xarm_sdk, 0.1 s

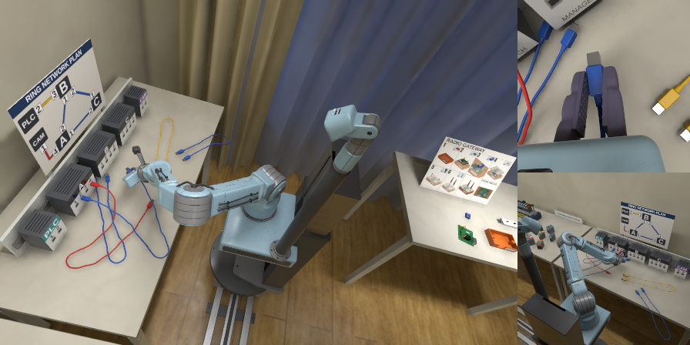R 600 22 91, 72 -33 -61, -42 -91 -1, 15. Base. Camera 195 689 1105, -8 -63 -77, -96 -15 22
arm.set_servo_cartesian([600.5, 22.4, 91.3, -179.3, -52.5, -25.2])
arm.set_gripper_position(172)
base.move(0.0, 0.0, 0.0)

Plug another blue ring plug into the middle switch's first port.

arm.set_servo_cartesian([628.2, 18.9, 91.3, -179.3, -52.5, -16.2])
arm.set_gripper_position(0)
base.move(0.0, 0.1, 0.0)
